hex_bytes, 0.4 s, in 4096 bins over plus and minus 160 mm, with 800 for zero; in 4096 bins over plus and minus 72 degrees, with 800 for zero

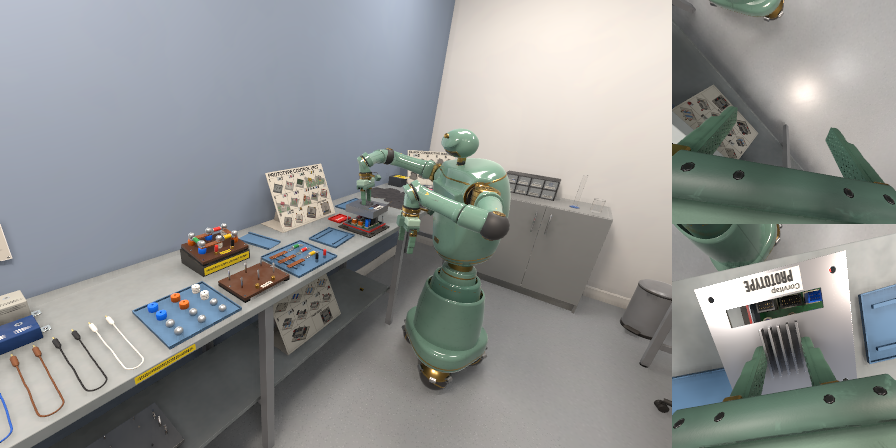R 193 487 1584, 12 99 -8, -57 0 -82, 43. L 306 504 1115, -1 100 0, 8 0 -100, 110. Base. Camera 627, 2 37 93, 100 -7 0

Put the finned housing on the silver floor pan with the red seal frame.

81289E9707FA805832B45800800800800800800000800800800
